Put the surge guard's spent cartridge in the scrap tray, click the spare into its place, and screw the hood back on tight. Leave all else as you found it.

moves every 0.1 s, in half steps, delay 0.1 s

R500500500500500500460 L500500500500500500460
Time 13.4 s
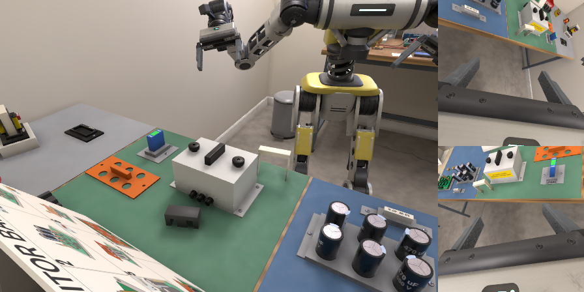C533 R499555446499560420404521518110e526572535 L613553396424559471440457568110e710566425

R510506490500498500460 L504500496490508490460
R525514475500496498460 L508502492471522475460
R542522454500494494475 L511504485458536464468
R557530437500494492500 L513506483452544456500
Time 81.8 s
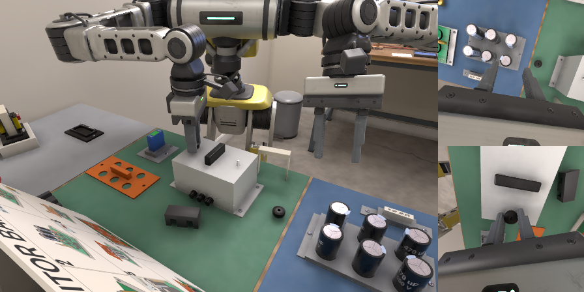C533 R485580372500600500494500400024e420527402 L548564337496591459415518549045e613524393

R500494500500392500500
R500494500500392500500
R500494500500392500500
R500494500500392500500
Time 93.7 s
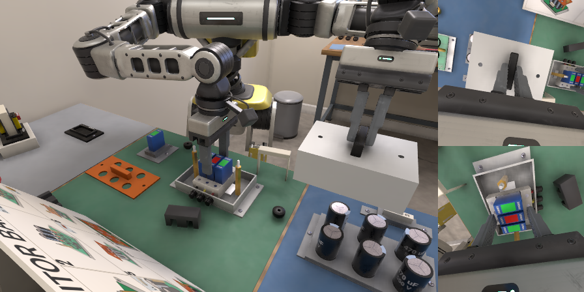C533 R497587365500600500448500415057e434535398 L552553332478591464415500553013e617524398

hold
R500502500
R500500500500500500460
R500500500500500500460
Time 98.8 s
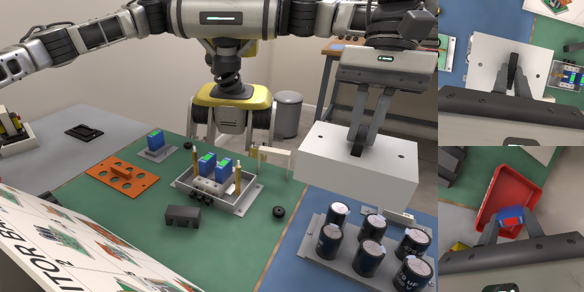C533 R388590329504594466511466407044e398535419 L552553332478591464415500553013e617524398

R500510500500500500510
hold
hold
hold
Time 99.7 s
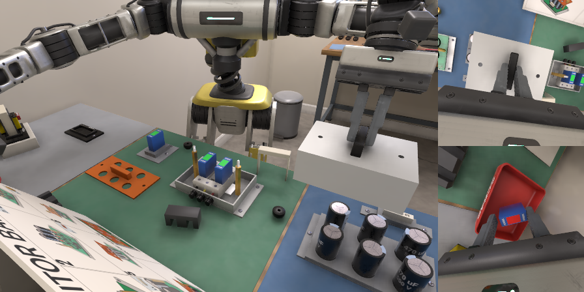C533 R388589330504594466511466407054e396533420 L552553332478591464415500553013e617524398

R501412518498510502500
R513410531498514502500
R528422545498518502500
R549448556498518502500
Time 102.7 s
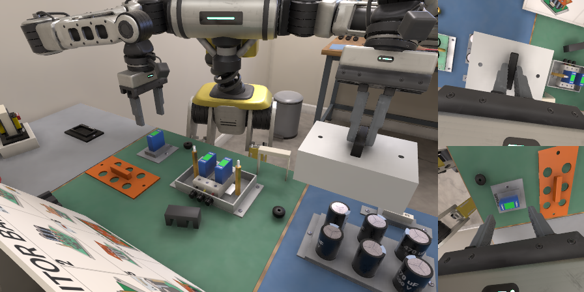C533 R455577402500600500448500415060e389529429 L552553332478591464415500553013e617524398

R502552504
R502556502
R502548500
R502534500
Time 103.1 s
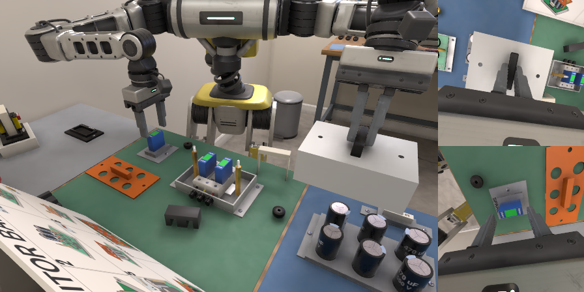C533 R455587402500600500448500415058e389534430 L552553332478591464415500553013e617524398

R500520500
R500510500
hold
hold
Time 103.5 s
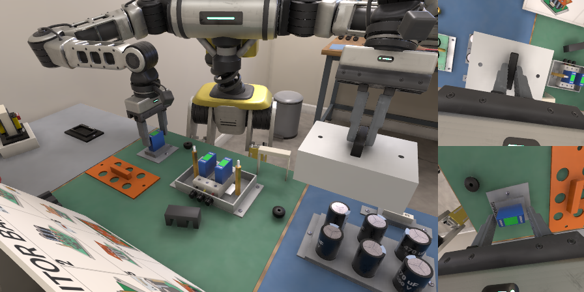C533 R456592402500600500448500415058e389537430 L552553332478591464415500553013e617524398

R500500500500500500460
R500500500500500500460
R500500500500500500460
R500500500500500500490
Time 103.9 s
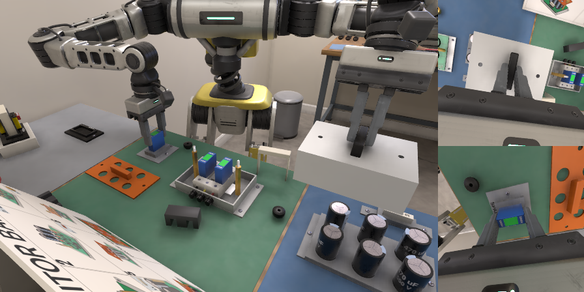C533 R456593402500600500448500415044e389537430 L552553332478591464415500553013e617524398

R500498500500500500490
R500484500500500500490
R500464500
R500444502
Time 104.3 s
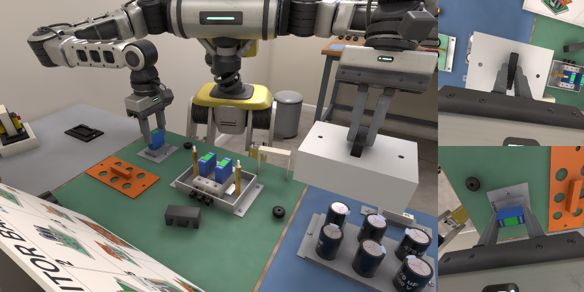C533 R456590402500600500448500415044e389536430 L552553332478591464415500553013e617524398

R502428500
R510416490e509456478
R521412479e520454463
R540428462e542460444
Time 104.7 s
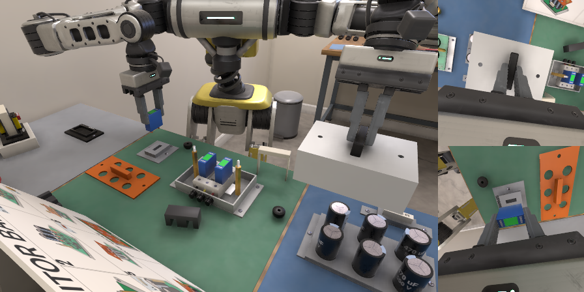C533 R457574401500600500448500415044e390529428 L552553332478591464415500553013e617523398

R558450447
R567474435
R571494433
R571502431
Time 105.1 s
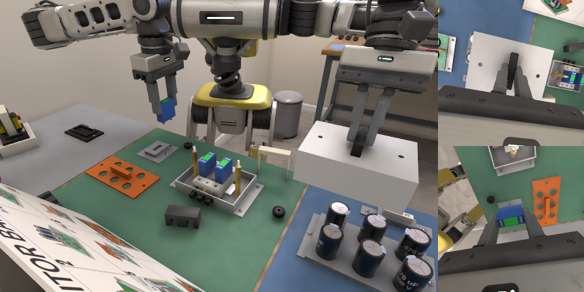C533 R470564389500600501448501415044e401523414 L552553332478591464415500552013e617523398

R571502431
R569502433
R565504437
R548504454
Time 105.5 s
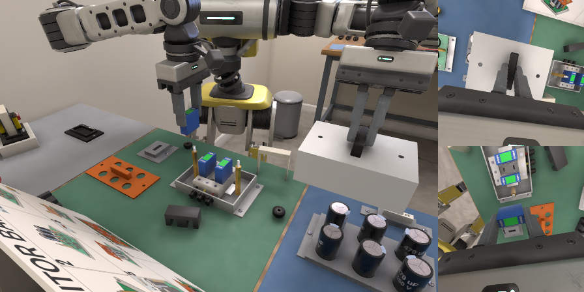C533 R485565374500600501447501415044e418522403 L552553332478591464415500552013e617524398

R531502471
R515500483
R508500492
hold
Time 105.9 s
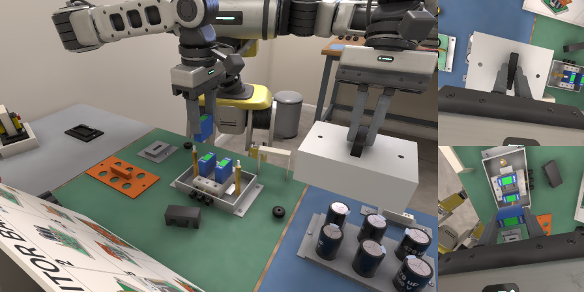C533 R491565368500600500448500415044e427521399 L552553332478591464415500553013e617524398

hold
hold
R514512489
R527526481
R527536483
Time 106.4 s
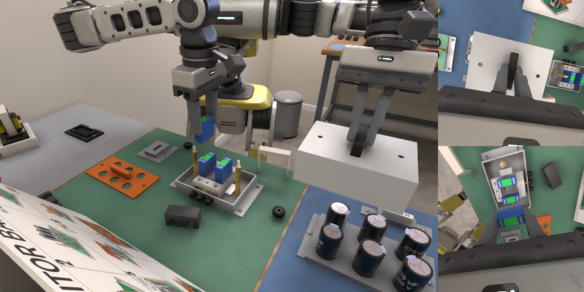C533 R493566367500600500447500415044e428522399 L552553332478591464415500553013e617524398

R520542489498500500500
R508544496
R502546498
R500544500
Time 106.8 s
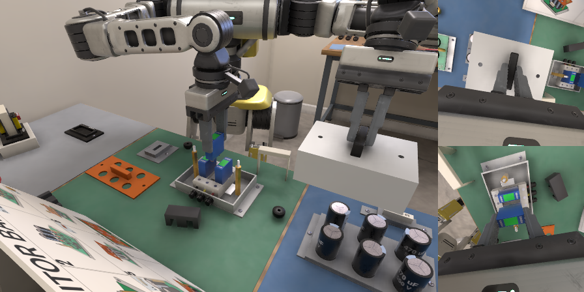C533 R497575365500600500448500415044e433526397 L552553332478591464415500553013e617524398

R500540500
R500532500
R500526500
R500522500
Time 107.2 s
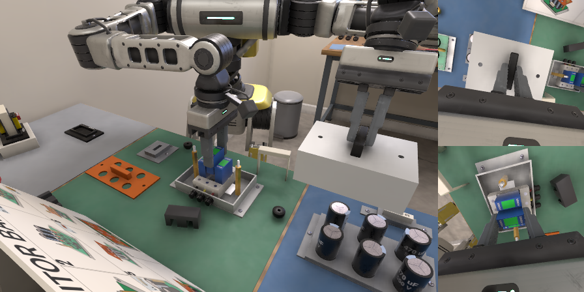C533 R497584365500600500448500415044e433530398 L552553332478591464415500553013e617524398

R500522500
R500524500
R498528500
R498534500
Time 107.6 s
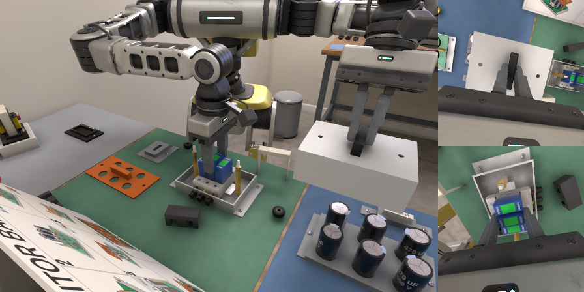C533 R497587365500600499447500415044e433532398 L552553333478590464415500553013e617523398

R498536500
R498524500
R498512500
R498504500
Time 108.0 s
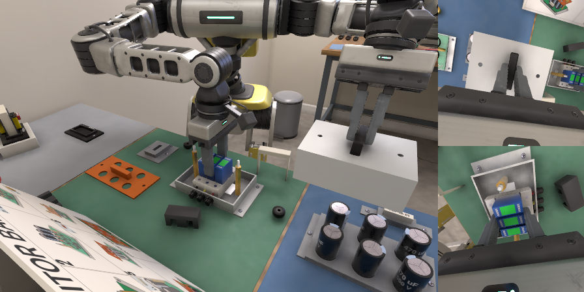C533 R497589365500600500448500415044e433533398 L552553333478590464415500553013e617524398

R498496500
R498494500
hold
hold
R500498500500500500516
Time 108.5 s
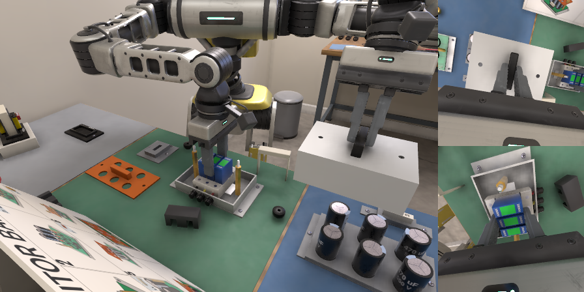C533 R497589365500600500448500415044e433533398 L552553332478591464415500552013e617524398

hold
R500500500
R500502500
hold
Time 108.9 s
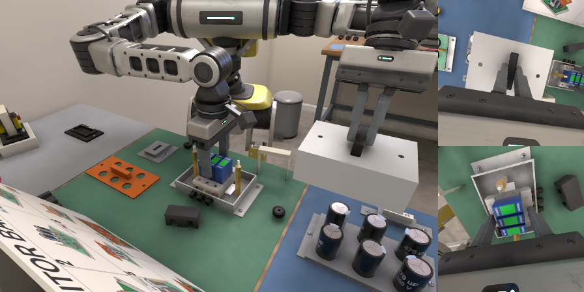C533 R497588364501600500447500415060e433533398 L552553332478591464415500553013e617523398

R500496502
R500478502
R500456500500494502500
R500440500500466500500
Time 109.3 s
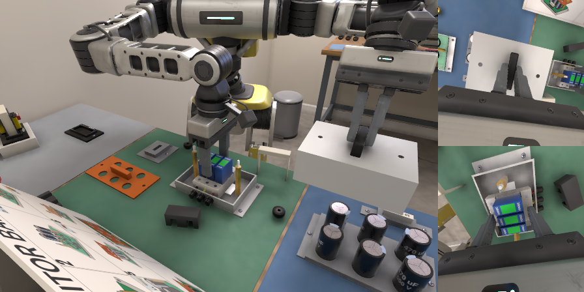C533 R497587365500600500448500415060e433532398 L552553332478591464415500553013e617524398

R498434502500434500500
R492442510500420500500
R487454521500416500500
R478474535500416502500
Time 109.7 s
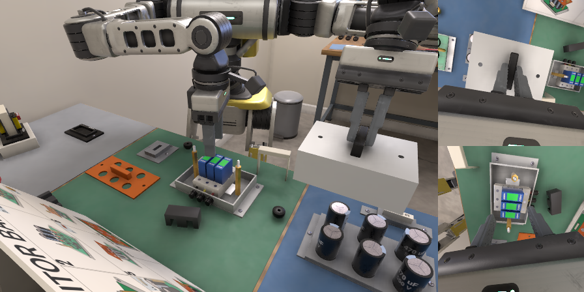C533 R496573366500600500486500401060e432524398 L552553332478591464415500553013e617524398

R470492547500416502500 L496498502
R464502556500416500500 L480498511
R463504558502416500500 L459498524
R461506560502416500500 L434500537
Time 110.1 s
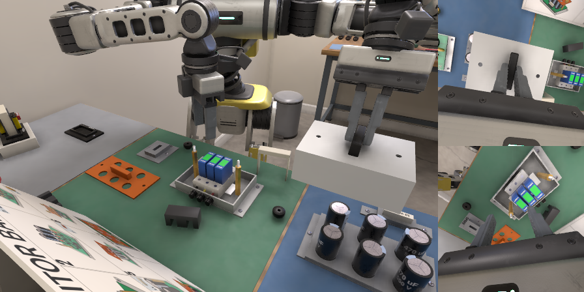C533 R490570375500600499548499412060e423523401 L551553333478591464415500552013e616524397

R461506560502416502500 L418500548
R461506560500418502500 L410500552
R463506560500418500500 L408500552
R463506560502416500500 L408498552500502500500e442490451
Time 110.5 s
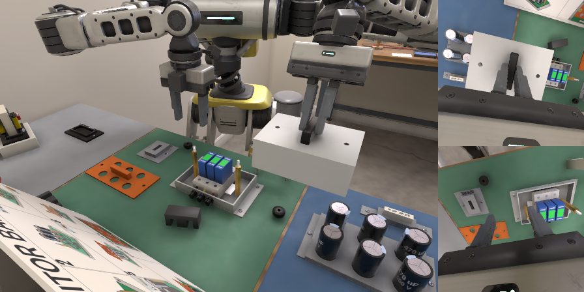C533 R482571388500600499591500458060e412524406 L534553343478590464415500552013e610524390

R463506560502416502500 L408498554e436490453
R463506558500416502500 L408500554e424490453
R464506554500422500500 L408502552
R474506541502440500500 L414510548
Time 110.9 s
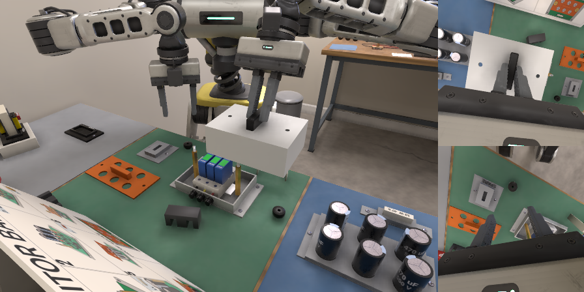C533 R474573401500600499598500520060e403526413 L514553354478591464415501553013e595522380

R483506527502458502486 L424522543
R493504512500476502500 L449544530
R496502506500488500500 L475562515
L492570506
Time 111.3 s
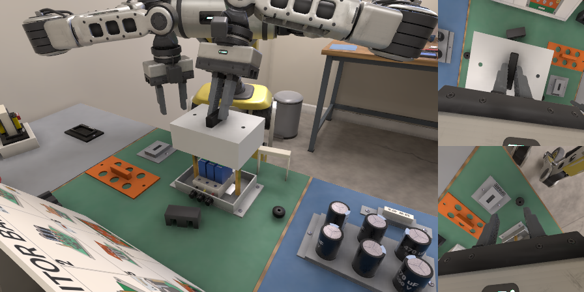C533 R469574408500600500586500552046e398527417 L498559363478591463415501553013e580523373

L498568502
L500554500498500500500
L500538500
L502526500
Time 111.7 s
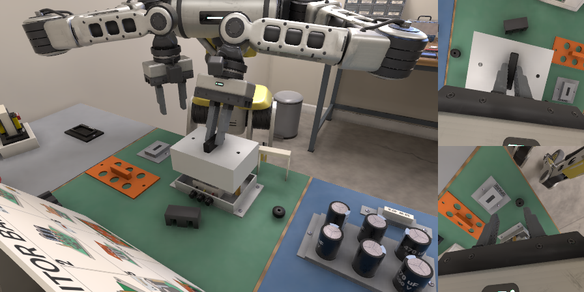C533 R469574408500600500585500553046e398527417 L497573364478590463415501553013e580531374

L502522500
L500520500
L500518500
L500510500
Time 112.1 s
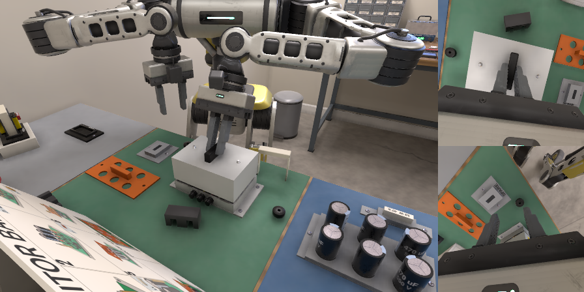C533 R469574408500600500585500553046e398527417 L497579364478590463415501553013e580534374

hold
L500502500
hold
L500502500500500498527
hold
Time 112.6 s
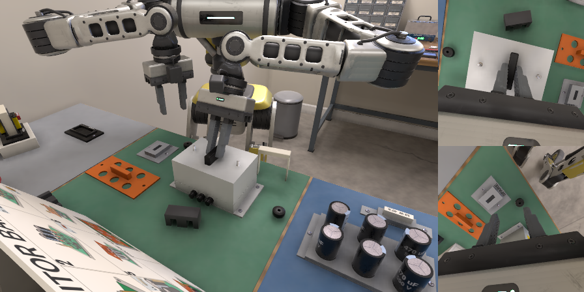C533 R469574408500600500585500553046e398527417 L497580364477590463415500553013e580535374

L500500500
hold
L500498500
hold
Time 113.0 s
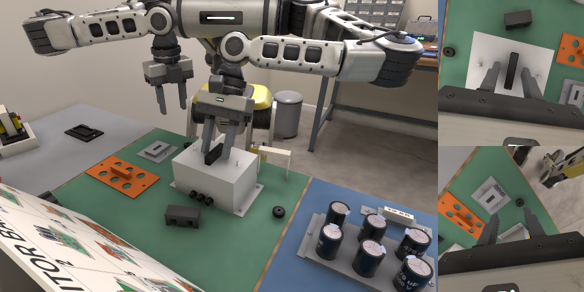C533 R469574408500600500585500553046e398527417 L497580364478590463415501553040e580535374

R500504500 L500496500
R506522498 L504480508e504482498
R516544497 L511462516502494502500
R524566497 L523454511514468507500
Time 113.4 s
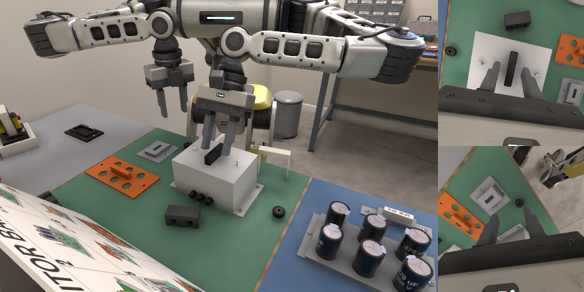C533 R470577408500600500585500553046e398528417 L497577365478590463415501553040e580533374

R528582495500500500492 L534456501525440515500
R526582493 L549476476529428517500
R520572495 L558498455531426515500
R510554498 L564508443529424511500
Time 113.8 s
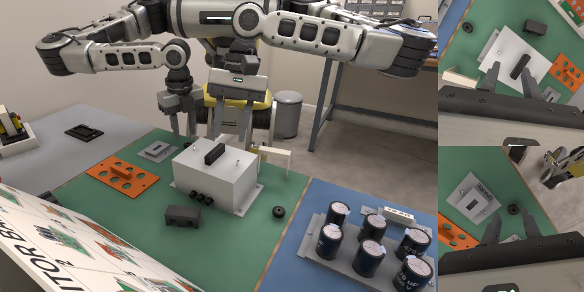C533 R476594407500600500585500553038e403538414 L506570363483594471402485510040e585531375

R502536500 L565508439526422509500
R500520500 L565510441524422507500
R500510500500500500462 L564512443524422505500
R500504500 L556520447522420503500e510502506
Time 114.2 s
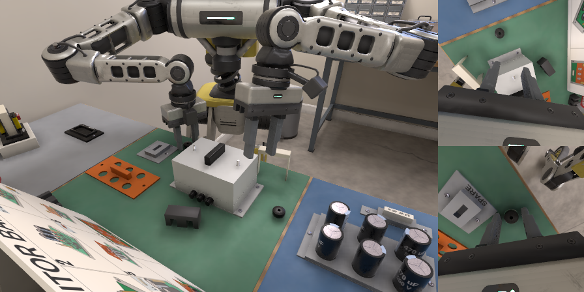C533 R476601406500600500585500553038e405542415 L520572350490598483415483451040e593533379

L548530456520420499506e504500502
L537542468518422497500e494510498
L527550479516426495500
L516546489512444495500
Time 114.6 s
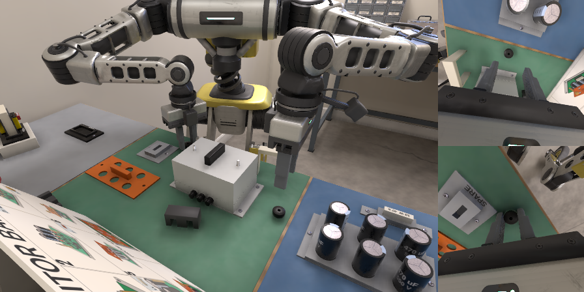C533 R476602407500600500585500553024e405543415 L530579341497600495458494409046e594534380

R500496500 L506532496508466498500
R500478500 L500518500502482498500
R500456500500502500500 L500508500500490498500
R500432500 L500504500
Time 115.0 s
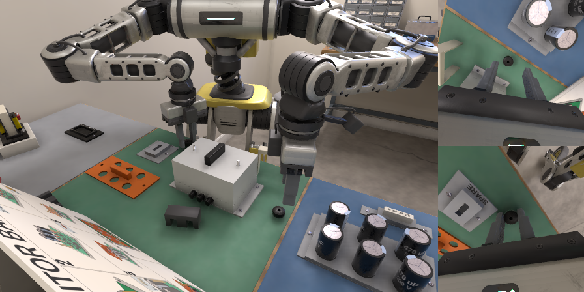C533 R476598406500600500585500553024e405542414 L531586340500600500482500402046e592537379

R500414500
R502404496500502500500 L500500500
R503406488
R510424460
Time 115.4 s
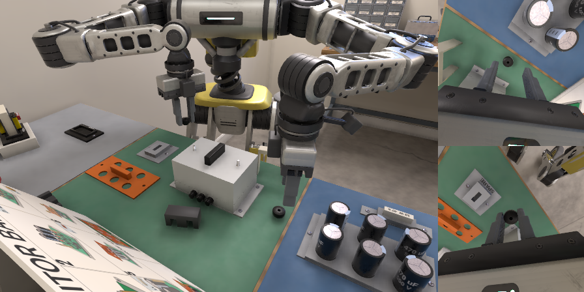C533 R477579406500600500586500552024e405533412 L531586340500600500482500402046e592537379

R517446431500502500500
R520474413
R524494407500502500500
R524502407
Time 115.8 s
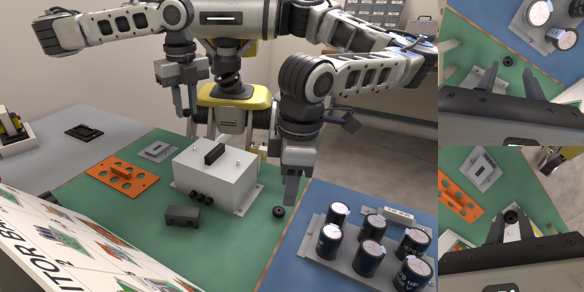C533 R480569390500600500586500551024e410526408 L531586340500600499482500402046e592537379

R520504413
R515504433498502500500
R510504458
R505502478
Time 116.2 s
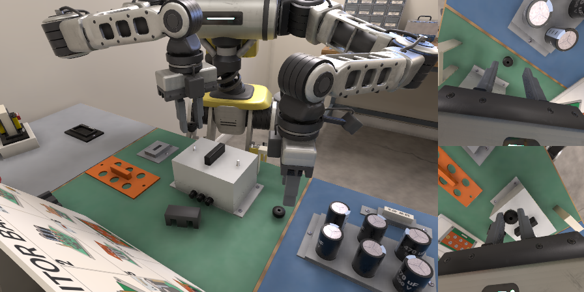C533 R484570374500600501587499550024e418525403 L531586340500600499482500402046e592537379

R502502490
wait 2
R500500500
hold
R500502500500498500500
